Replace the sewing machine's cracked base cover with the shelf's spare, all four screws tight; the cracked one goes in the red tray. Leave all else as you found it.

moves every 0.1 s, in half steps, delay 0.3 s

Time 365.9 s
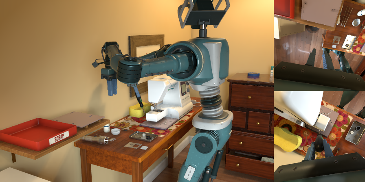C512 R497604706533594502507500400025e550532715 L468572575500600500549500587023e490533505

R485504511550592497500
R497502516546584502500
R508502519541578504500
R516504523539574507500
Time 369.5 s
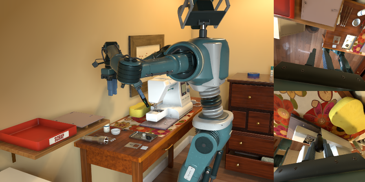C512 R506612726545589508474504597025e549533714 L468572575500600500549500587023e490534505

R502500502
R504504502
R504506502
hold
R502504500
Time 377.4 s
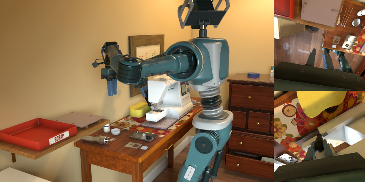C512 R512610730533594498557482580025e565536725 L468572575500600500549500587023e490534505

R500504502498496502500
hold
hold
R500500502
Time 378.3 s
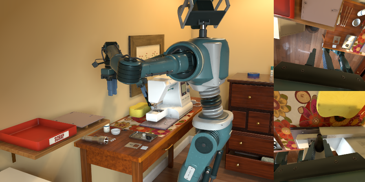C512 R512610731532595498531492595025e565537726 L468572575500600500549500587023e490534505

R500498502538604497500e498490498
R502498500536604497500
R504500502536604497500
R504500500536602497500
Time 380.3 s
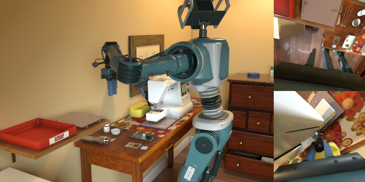C512 R512609730532595498409530471025e564532725 L468572575500600500549500587023e490534505

R498500500536602497500e493488495
R498498500536602497500
R498498500536604499500
R500502502534598499500
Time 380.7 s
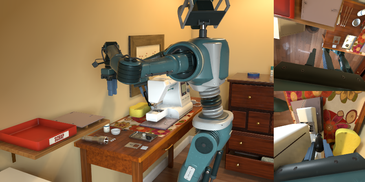C512 R512610730532595498419529551025e563530725 L468572575500600500549500587023e490533505

R500500502522560498500
R500500500508522499500
hold
hold
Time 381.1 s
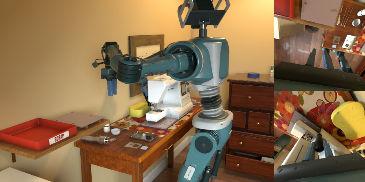C512 R512610730532595498475511596025e563529724 L468572575500600500549500587023e491533505

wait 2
R500504500
R502506500
R502506500
hold
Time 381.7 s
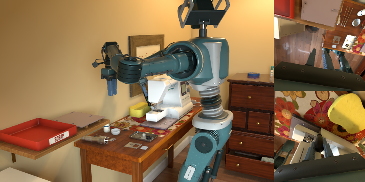C512 R512610730532595498479509597025e563529724 L468572575500600500549500587023e491533505

hold
R500500502
R498496502
R498494502
R498494500
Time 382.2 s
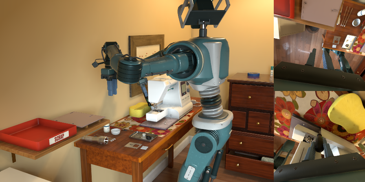C512 R512610730532595498479509597025e563529724 L468572575500600500549500587023e491533505

hold
hold
hold
hold
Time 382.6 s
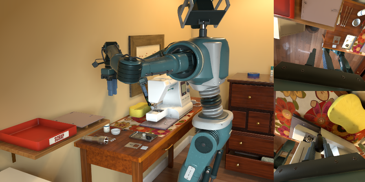C512 R512609730532595498479509597025e563529724 L468572575500600500549500587023e491533505

R500500498
R502504498
R502508498
R502506500
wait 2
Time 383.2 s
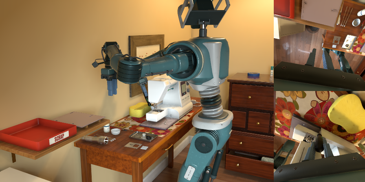C512 R512610730532595498479509597025e563529724 L468572575500600500549500587023e491533505

R500500500
R500496500
R500496502
hold
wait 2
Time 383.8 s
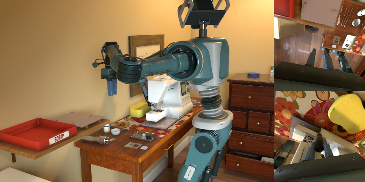C512 R512609730532595498479509597025e563529724 L468572575500600500549500587023e491533505

hold
hold
R502504500
R504508500
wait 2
R500500500
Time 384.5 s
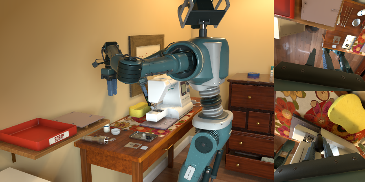C512 R512610730532595498479509597025e563529725 L468572575500600500549500587023e491533505

R498496500
R498494500
R498496502
R498498502
hold
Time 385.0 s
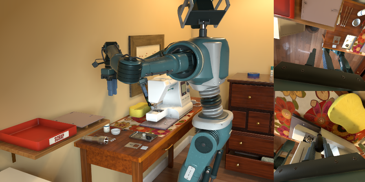C512 R512610730532595498479509597025e563529724 L468572575500600500549500587023e491533505

hold
hold
hold
R500500500
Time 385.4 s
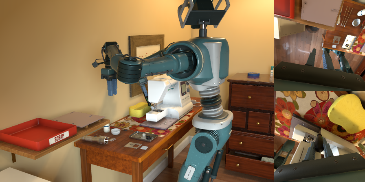C512 R511609730532595498479509597025e563529724 L468572575500600500549500587023e491533505

R502504500
R502508500
R502506500
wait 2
R500500500
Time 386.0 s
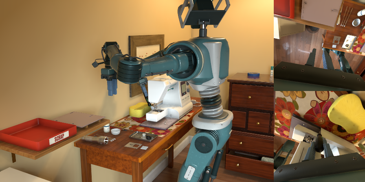C512 R511610730532595498479509597025e563529724 L468572575500600500549500587023e491533505

R500496500
R500496498
hold
hold
R500500498
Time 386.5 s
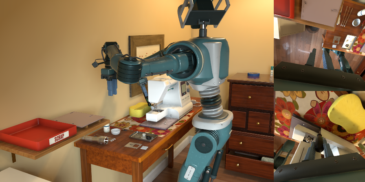C512 R511609730532595498479509597025e563529724 L468572575500600500549500587023e491533505

hold
hold
hold
hold
R502504500
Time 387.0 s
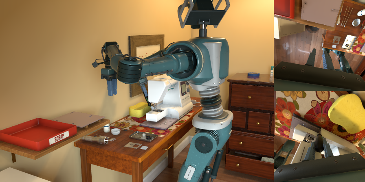C512 R511609730532595498479509597025e563529724 L468572575500600500549500587023e491533505

R504508500
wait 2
R500500500
R498496500
hold
R500498502
